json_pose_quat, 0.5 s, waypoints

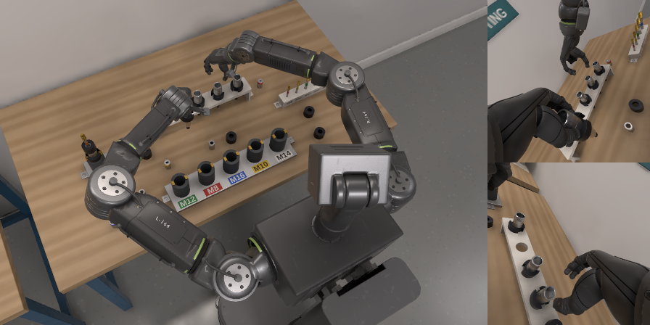R 698 -73 188, 0 -1 -100, 87 50 -1, 42, tips 13 12 104, 20 66 105, 5 68 105, -8 34 55, -18 33 50. L 591 85 229, 1 0 -100, -88 47 -1, 19, tips 12 -24 104, 20 -55 105, 5 -56 105, -9 -36 47, -18 -35 43. Base. Camera -85 323 1284, 38 -26 -89, -48 -87 5
{"right": {"position": [0.698, -0.073, 0.188], "rotation": [0.000, -0.500, -0.866, 0.003], "gripper": 0.042, "thumb": [0.013, 0.012, 0.104], "index": [0.020, 0.066, 0.105], "middle": [0.005, 0.068, 0.105], "ring": [-0.008, 0.034, 0.055], "little": [-0.018, 0.033, 0.050]}, "left": {"position": [0.591, 0.085, 0.229], "rotation": [0.004, -0.513, 0.858, -0.001], "gripper": 0.019, "thumb": [0.012, -0.024, 0.104], "index": [0.020, -0.055, 0.105], "middle": [0.005, -0.056, 0.105], "ring": [-0.009, -0.036, 0.047], "little": [-0.018, -0.035, 0.043]}, "base": [0.000, 0.000, 0.000]}

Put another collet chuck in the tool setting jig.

{"right": {"position": [0.697, -0.073, 0.168], "rotation": [-0.001, -0.500, -0.866, 0.003], "gripper": 0.045, "thumb": [0.013, 0.011, 0.104], "index": [0.020, 0.068, 0.105], "ring": [-0.009, 0.034, 0.056]}, "left": {"position": [0.459, 0.093, 0.217], "rotation": [0.001, -0.643, 0.766, -0.001], "gripper": 0.005, "thumb": [0.015, -0.049, 0.094], "index": [0.018, -0.041, 0.100], "middle": [0.004, -0.046, 0.101]}}
